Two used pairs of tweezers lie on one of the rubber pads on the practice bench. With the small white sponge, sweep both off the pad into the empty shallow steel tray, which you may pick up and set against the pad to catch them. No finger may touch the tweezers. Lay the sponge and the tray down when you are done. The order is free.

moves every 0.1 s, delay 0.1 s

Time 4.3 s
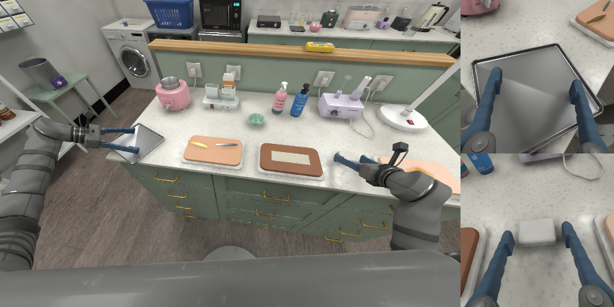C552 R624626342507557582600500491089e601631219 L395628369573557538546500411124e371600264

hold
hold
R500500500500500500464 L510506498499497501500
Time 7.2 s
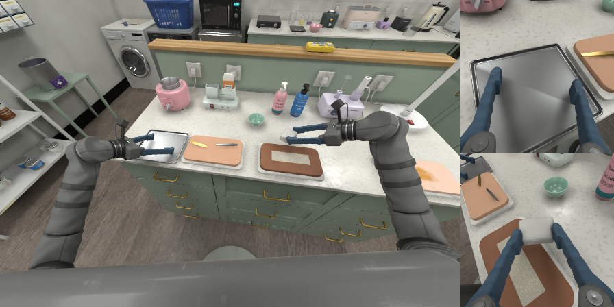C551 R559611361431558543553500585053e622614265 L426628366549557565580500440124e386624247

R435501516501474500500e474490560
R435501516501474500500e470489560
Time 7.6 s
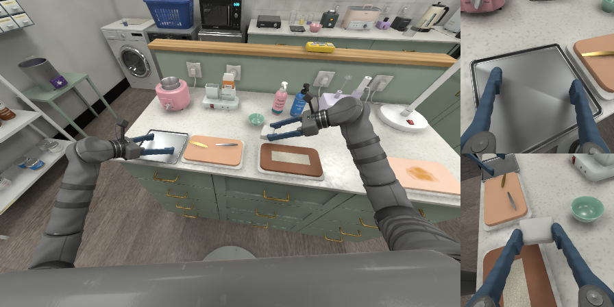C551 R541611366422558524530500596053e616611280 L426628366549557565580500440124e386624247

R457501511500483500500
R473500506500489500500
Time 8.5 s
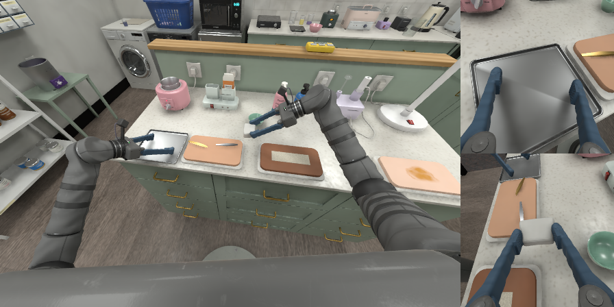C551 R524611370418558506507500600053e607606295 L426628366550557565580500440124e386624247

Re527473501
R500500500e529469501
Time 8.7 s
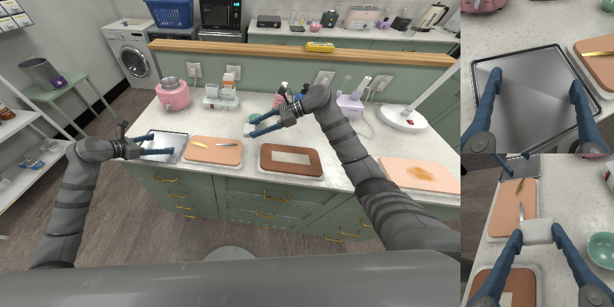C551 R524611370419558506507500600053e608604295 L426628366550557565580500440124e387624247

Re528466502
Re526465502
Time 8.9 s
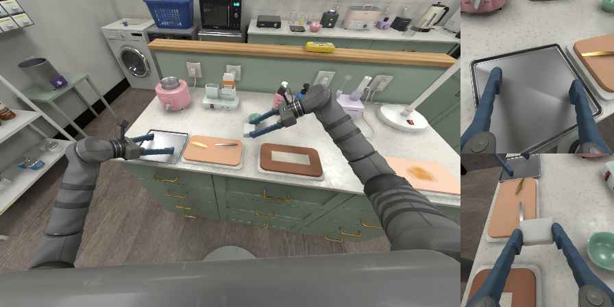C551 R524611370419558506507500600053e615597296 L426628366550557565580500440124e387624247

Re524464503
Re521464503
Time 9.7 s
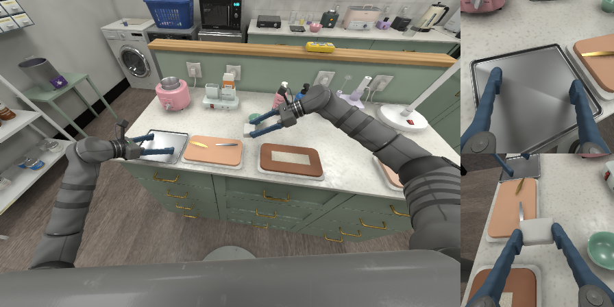C551 R524612370418558506507500600053e623582297 L426628366550557565580500440124e387624247

R500503501 L506505499
R499507501 L510505498
R499510500 L514505498
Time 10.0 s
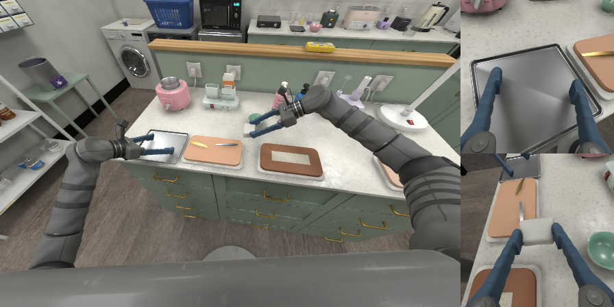C551 R524612370418558506507500600053e623583297 L426628366549557565580500440124e387624247

R500512500 L514503498
R500512500 L511492498e503502504
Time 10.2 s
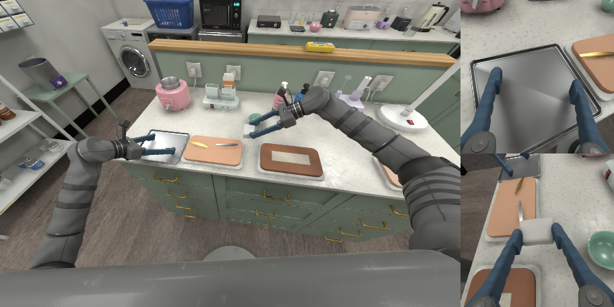C551 R524613370418558506507500600053e623583297 L428628366549557566580500440124e387625247

R500512501 L505479498500501500500
R499512501 L490464499500502500500
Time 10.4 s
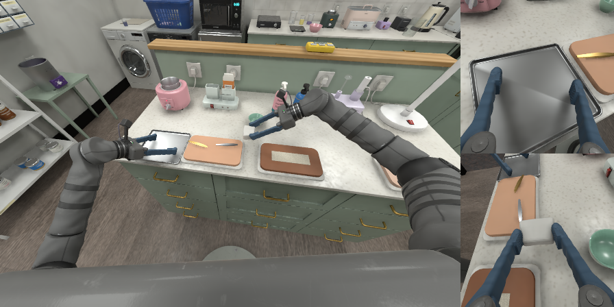C551 R524615370418558506507500600053e623584297 L430627365549558565580500440124e388625248

R499511500 L474455498500504500500
R499511500 L460454497500506500500e468470510
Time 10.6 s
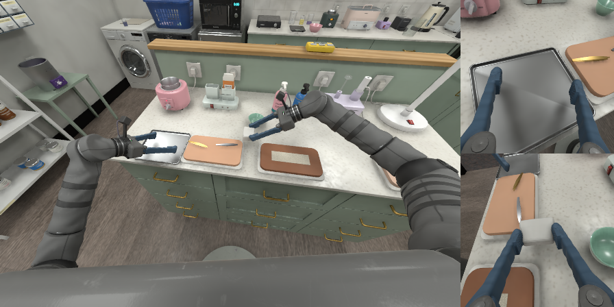C551 R524617370418557506507500600053e622585297 L429621365550558565579500439124e384621250

R499509499 L452456496500507500500e467468507
R492507494 L447459495500507500500e468466505
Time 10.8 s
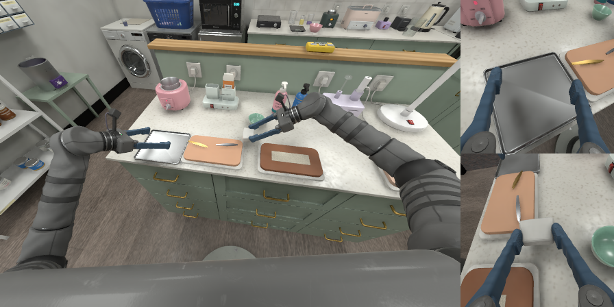C551 R524619370418557506507500600053e622585297 L424616365551558564578500437124e381619251

R483504488 L447461495500507500500e469465504
R471501479500499500500 L454467496500507500500
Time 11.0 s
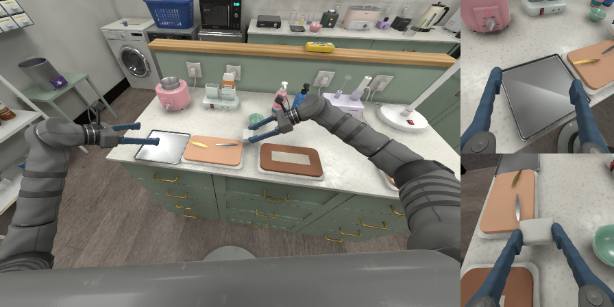C551 R523620370418558506507500600053e622586296 L413608364554558561575500433124e373611252

R460500472500498500500 L464473497
R446500467501496500500 L477484498500503500500
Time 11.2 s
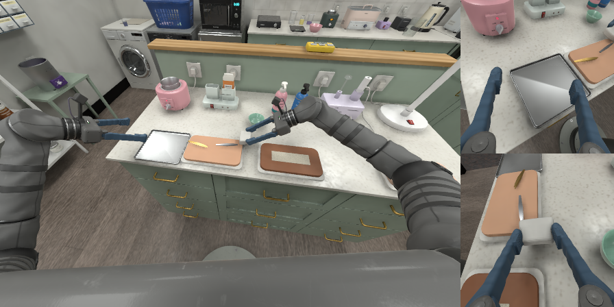C551 R520620367418558506507500600053e622587296 L408604363556558559573500431124e371608252

R432500465500494500500 L488491499
R420499468500493501500
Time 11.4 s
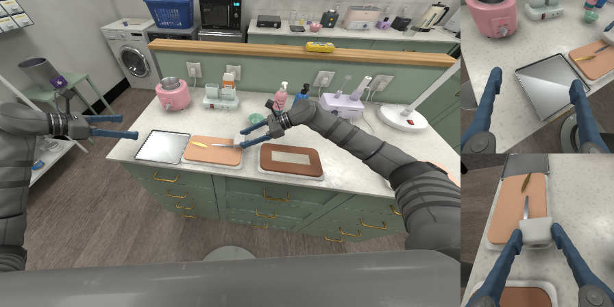C551 R510621361418558504505500600053e618589298 L403600363558558558571500429124e368604253

R412499474500493501500
R408499483500492501500
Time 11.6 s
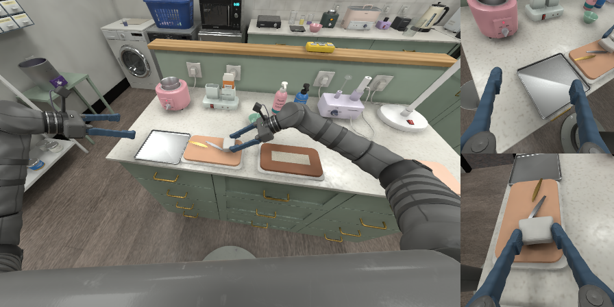C551 R500621357418558501502500600053e615590301 L402599363558558558571500429124e368604253

R407499491500492500500
R405499498500493500500
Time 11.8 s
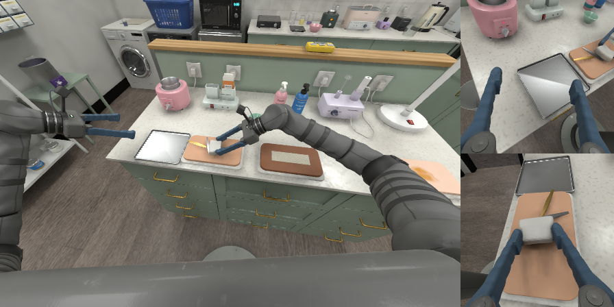C551 R482620354418557497496500600053e600593310 L402599363558558558571500429124e368603253

R407498502500495500500
R420495503
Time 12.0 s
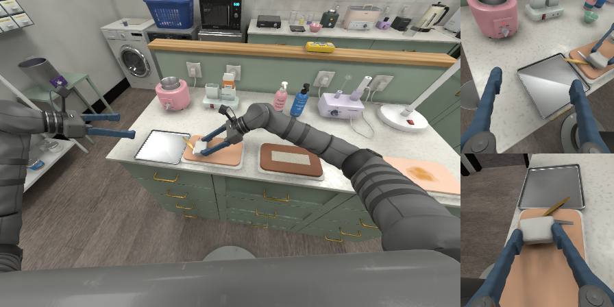C551 R471620353418557494493501600053e594593313 L402599363558558558571500429124e368603253

R441490504501499499500
R476487504501500496500
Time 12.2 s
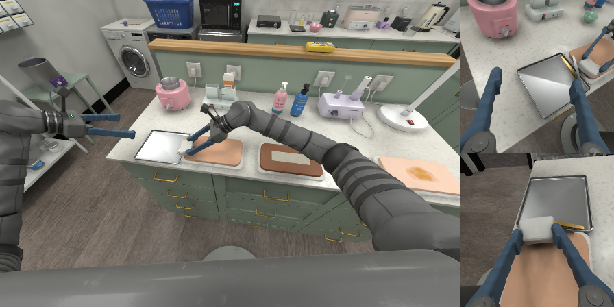C551 R456620354418557491490501600053e581592317 L402599363558558558571500429124e368603253

R509485506501501493500
R537482508501501489500
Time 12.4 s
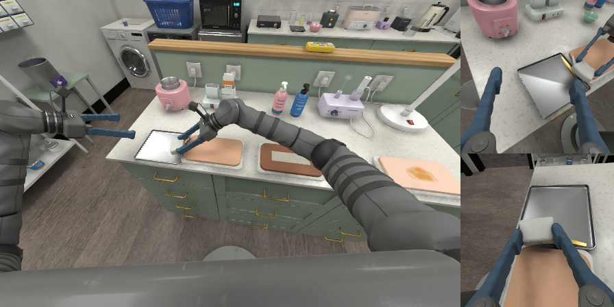C551 R450617355420559491490501599053e575588321 L402599363558558558571500429124e368603253

R551480508501501486500
R551480507500500486500
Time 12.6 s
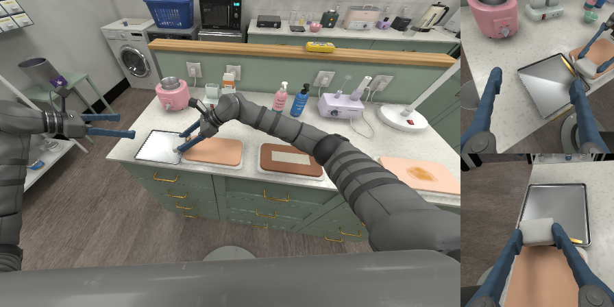C551 R454616356422562492490501600053e577586321 L402599363558558558571500429124e368603253

R543484506500499488500
R528489504
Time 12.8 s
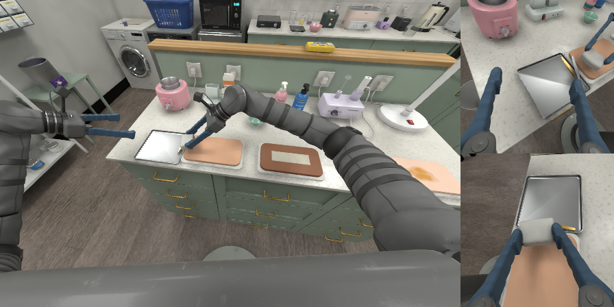C551 R464611357428569493491501600053e584578323 L402599363558558558571500429124e368604253

hold
R506498500500500498500
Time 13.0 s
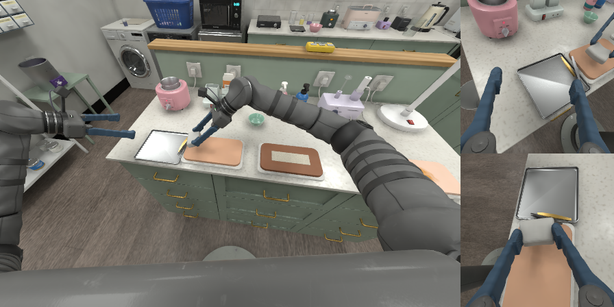C551 R468610358431572492490501600053e586575323 L402599363558558558571500429124e368604253

R502500500
hold
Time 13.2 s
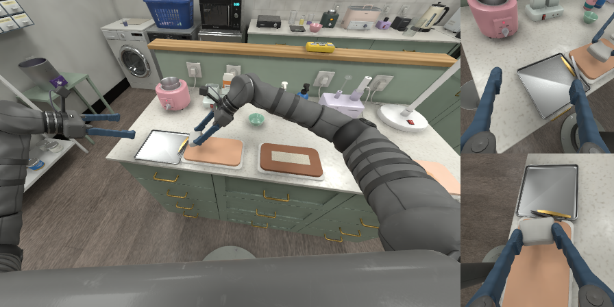C551 R469609358432573492490501600053e586575323 L402599363558558558571500429124e368604253

hold
hold
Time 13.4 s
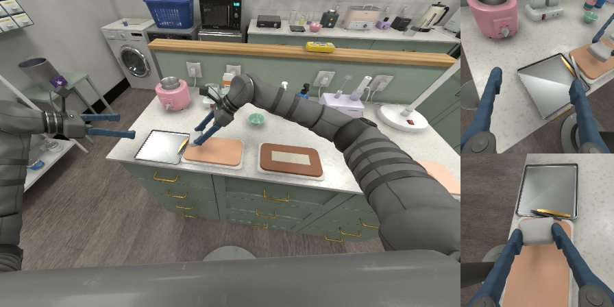C551 R469609358432573493491501600053e586575323 L402599363558558558571500429124e368604253

R498501502500501496500
R497503504500502492500
R495504507500504487500
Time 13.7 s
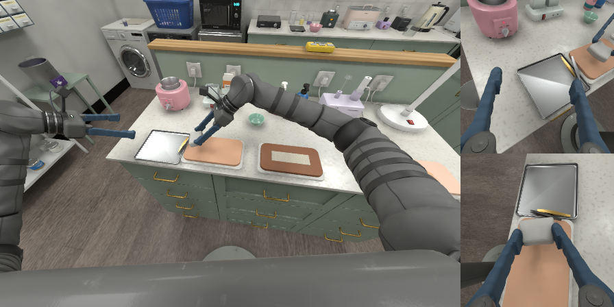C551 R469610358433574493491502600053e584573324 L402599363558558558571500429124e368604253

R493505509500505483500
R492506510499506480500
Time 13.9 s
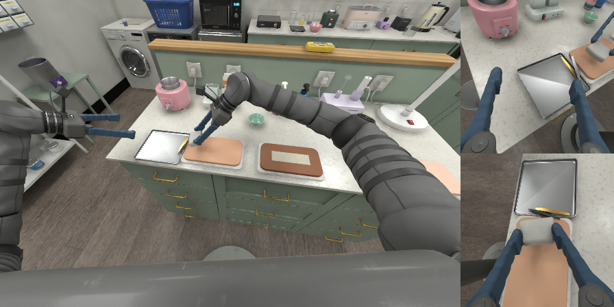C551 R468611359439579494493502600053e581569326 L402599363558558558571500429124e368603253

R492506511499507479500
R492506512499507478500
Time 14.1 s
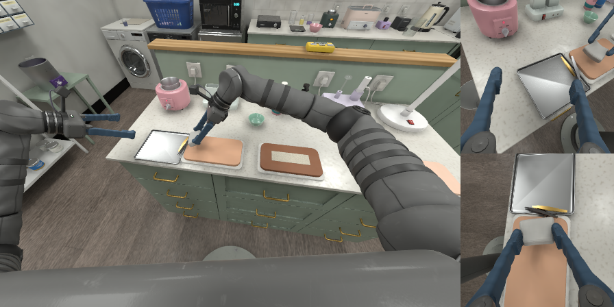C551 R467611360445583495496503600053e577567327 L402599363558558558571500429124e368603253

R492506512499507478500
R492506511499507478500
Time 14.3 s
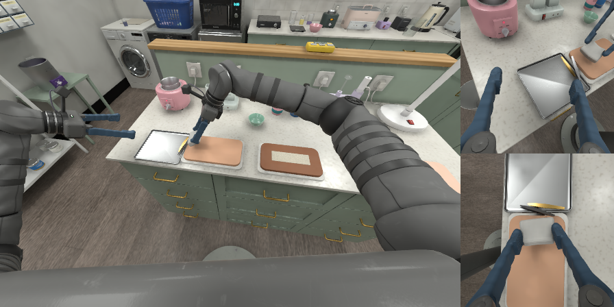C551 R466612362455589496500505600053e570561329 L402599363558558558571500429124e368603253

R492506510499506479500
R491507509499505483500
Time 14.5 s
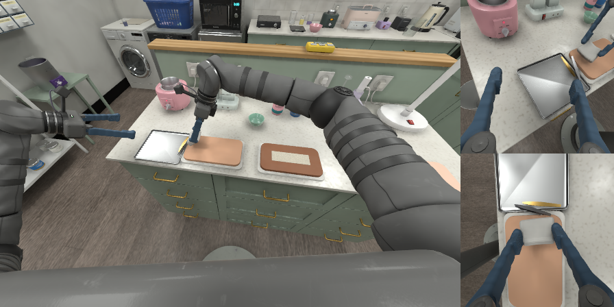C551 R465613364466594496504505600053e562556330 L402599363558558558571500429124e368603253

R490509507499503488500
R488508505500502493500
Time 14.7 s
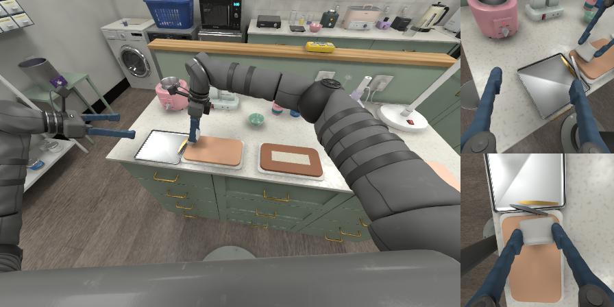C551 R463614366476597496508506600053e553552330 L402599363558558558571500429124e368603253

R486507503
R486509503
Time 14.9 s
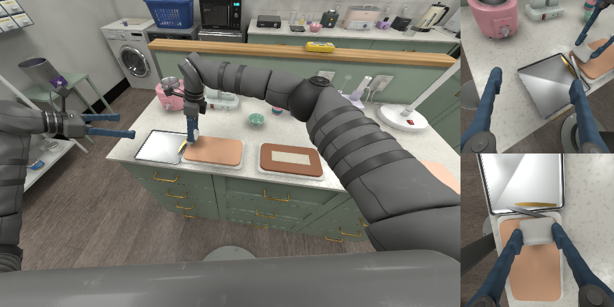C551 R462616367481598496510506599053e547551329 L402599363558558558571500429124e368603253

R485511502
R484511503
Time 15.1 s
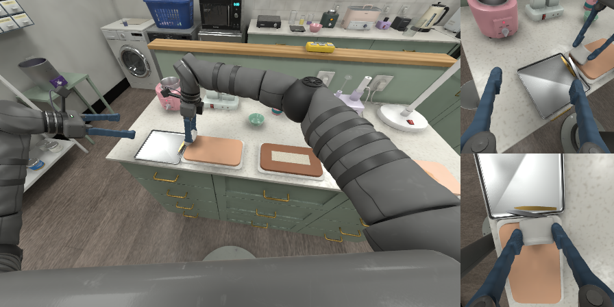C551 R459617367482598496510506599053e542552328 L402599363558558558571500429124e368603253

R481508503
R478506503500500500500
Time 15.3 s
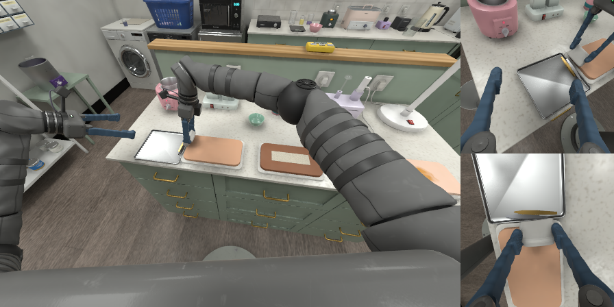C551 R457619368482598496510506599053e541552328 L402599363558558558571500429124e368603253

R478502503
R485490501
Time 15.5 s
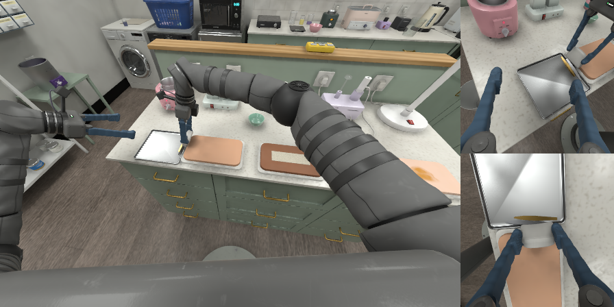C551 R454619368482598496510506599053e536552327 L402599363558558558571500429124e368603253

R496477500501500502500
R515471495502500508500
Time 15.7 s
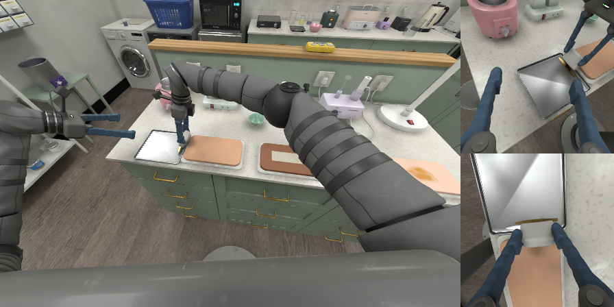C551 R450618368482598496510506599053e532551325 L402599363558558558571500429124e368603253

R531472490503500514500e578503517
R545477486503500519500e602517514
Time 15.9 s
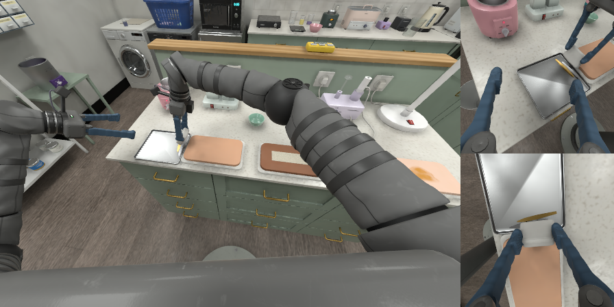C551 R453613368478598498510505599053e543550328 L402599363558558558571500429124e368604253

R552479482503500522500
R550482483502500521500
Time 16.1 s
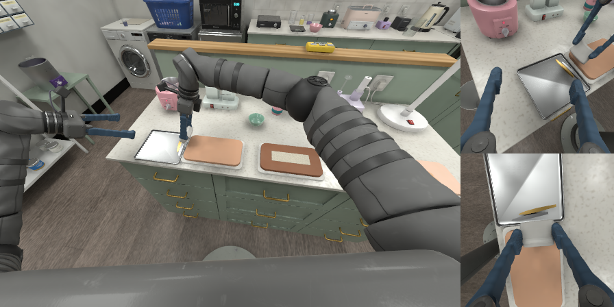C551 R460610365468595500509504599053e560554330 L402599363558558558571500429124e368604253

R544486485502500518500
R530491489501500513500
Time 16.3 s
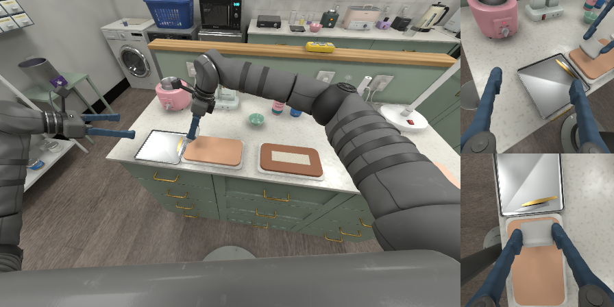C551 R468607363458591502509503600053e574558329 L402599363558557558571500429124e368604253

hold
R507498497
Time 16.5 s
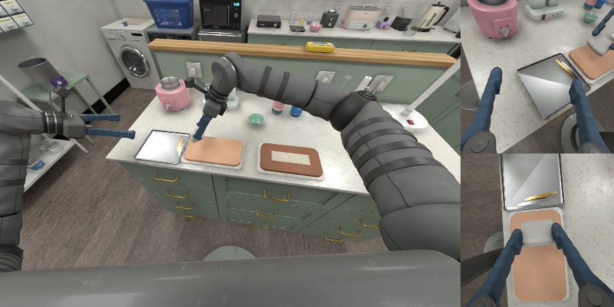C551 R472606361451587503509502600053e581560327 L402599363558558558571500429124e368604253

hold
hold
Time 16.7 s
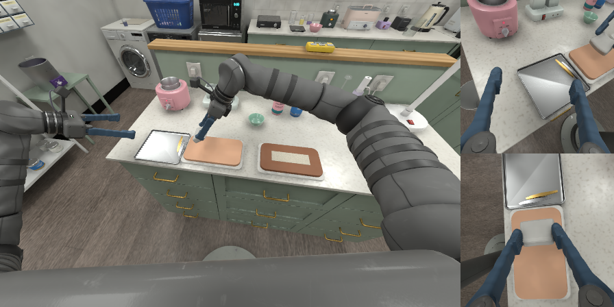C551 R473605360450586502509502600053e582561327 L402599363558558558571500429124e368604253

R501500500499500500500
hold
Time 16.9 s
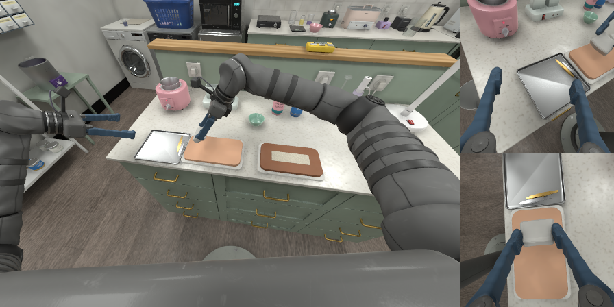C551 R473605360450586502509503600053e582561327 L402599363558558558571500429124e368604253

hold
R514501498500504501500
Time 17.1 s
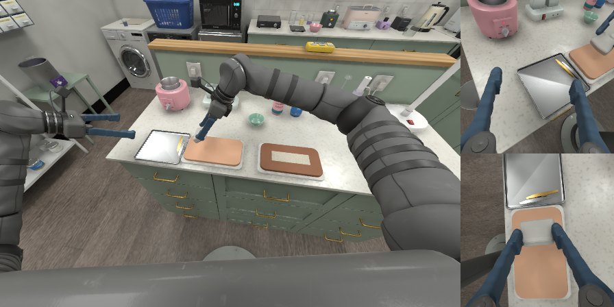C551 R474605360450586502509503600053e582561327 L402599363558558558571500429124e368604253

R530501497501508503500
R550502495501513505500
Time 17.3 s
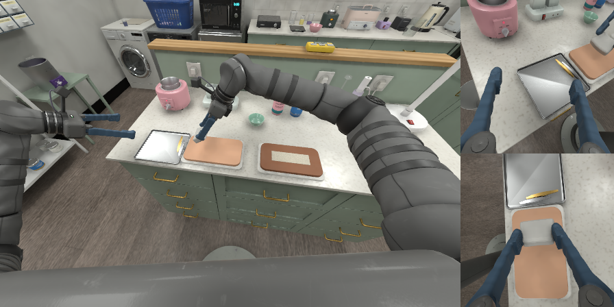C551 R475606360449586503511503599053e586562326 L402599363558558558571500429124e368604253

R562502494501516507500
R569503493502518508500
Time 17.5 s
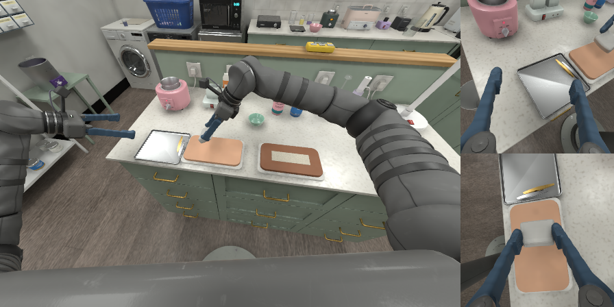C551 R481606360448585506516503599053e591563324 L402599363558558558571500429124e368604253

R572502493502519508500
R573503492503519507500
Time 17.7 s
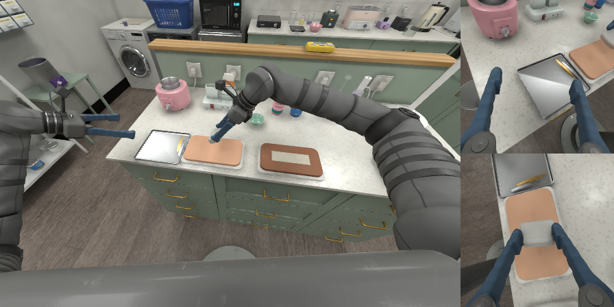C551 R495606358444582514528503596053e609567314 L402599363558558558571500429124e368604253

R573502492503519507500
R574502492504519507500
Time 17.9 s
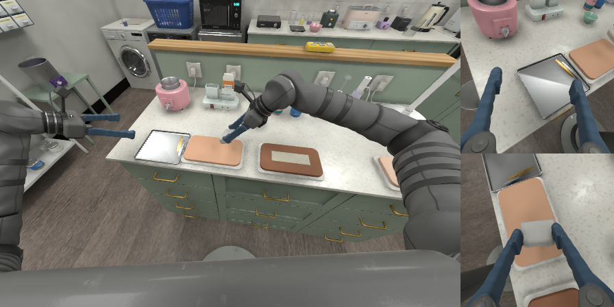C551 R506607357443579522538502592053e621568305 L402599363558557558571500429124e368604253

R574502492504519507500
R574503493504519507500
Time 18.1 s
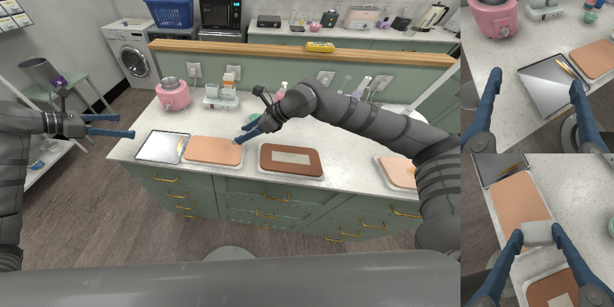C551 R515607356443577527545502589053e626569300 L402599363558557558571500429124e368604253

R574503493504519506500
R574503493505519506500 L500500500500500500500
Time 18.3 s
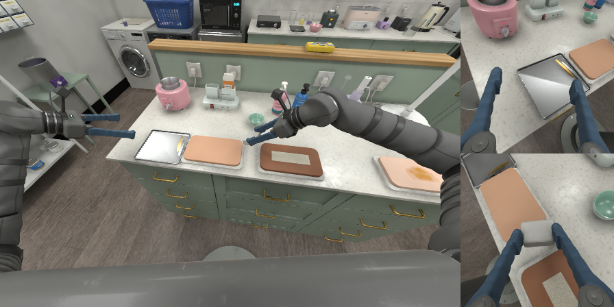C551 R530607354443573537557502582053e639568283 L402599363558557558571500429124e368604253

R574502492506519505500
R575502492506519505500
